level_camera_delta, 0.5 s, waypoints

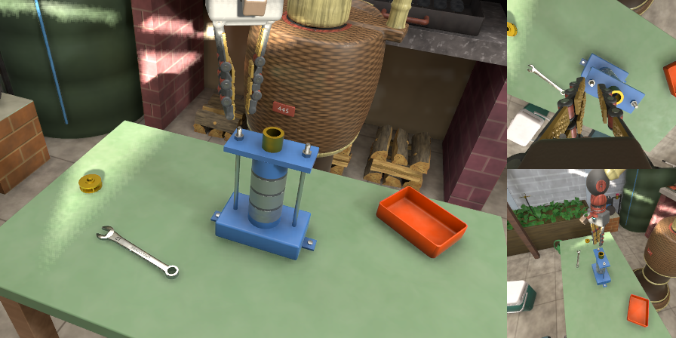R -1 296 539, 1 100 1, 98 -1 19, 21. Camera 547, 4 62 79, 100 -6 0

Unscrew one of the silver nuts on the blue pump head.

R501549495499501501500
